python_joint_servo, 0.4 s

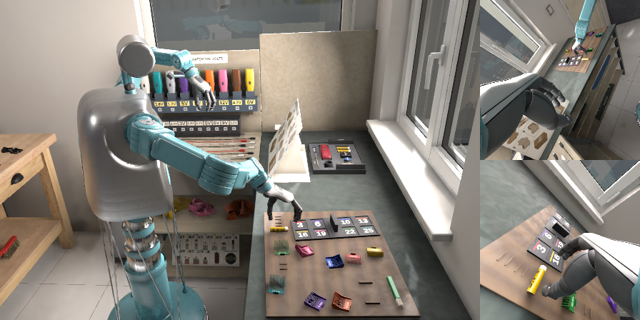R joints 84 67 -106 116 31 -68 98, 469 -363 77, 0 -2 -100, 87 -48 1, 73, tips 15 3 124, 21 91 126, 4 91 125. L joints 140 63 -112 132 108 -55 13, 371 160 353, 0 0 -100, -58 82 0, 30, tips 15 -24 125, 21 -69 125, 4 -69 125. Torso joints 326. Base. Camera -96 -1398 878, 33 84 -44, 92 -39 -5
right.servo_j([1.462, 1.177, -1.858, 2.028, 0.547, -1.190, 1.706])
right.gripper.move(0.073)
right.move_thumb(0.015, 0.003, 0.124)
right.move_index(0.021, 0.091, 0.126)
right.move_middle(0.004, 0.091, 0.125)
left.servo_j([2.452, 1.093, -1.952, 2.298, 1.890, -0.952, 0.230])
left.gripper.move(0.030)
left.move_thumb(0.015, -0.024, 0.125)
left.move_index(0.021, -0.069, 0.125)
left.move_middle(0.004, -0.069, 0.125)
torso.move(0.326)
base.move(0.000, 0.000, 0.000)

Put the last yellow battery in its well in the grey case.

right.servo_j([1.442, 1.183, -1.865, 2.069, 0.514, -1.165, 1.698])
right.move_index(0.021, 0.090, 0.126)
